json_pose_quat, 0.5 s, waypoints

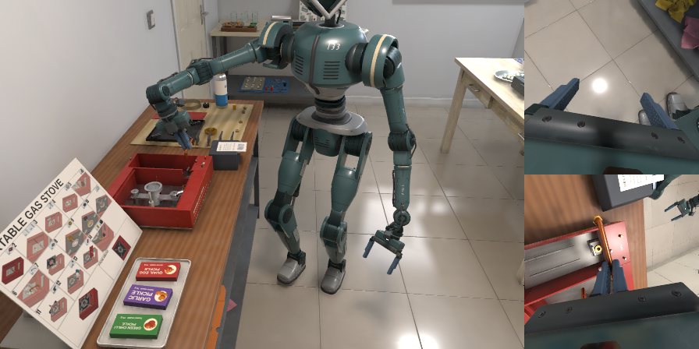R 537 -289 954, -16 33 -93, -43 82 37, 6. L 224 370 468, 51 -17 -84, -34 -94 -2, 110. Base. Camera 1445 611 1618, -71 -46 -53, -54 84 -1
{"right": {"position": [0.537, -0.289, 0.954], "rotation": [0.040, 0.234, -0.954, -0.182], "gripper": 0.006}, "left": {"position": [0.224, 0.370, 0.468], "rotation": [0.037, 0.945, -0.171, 0.277], "gripper": 0.110}, "base": [0.000, 0.000, 0.000]}

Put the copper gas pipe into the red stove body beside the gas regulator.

{"right": {"position": [0.538, -0.289, 0.953], "rotation": [0.042, 0.234, -0.954, -0.182], "gripper": 0.000}, "left": {"position": [0.224, 0.370, 0.467], "rotation": [0.038, 0.945, -0.172, 0.276]}, "base": [0.068, 0.036, 0.000]}
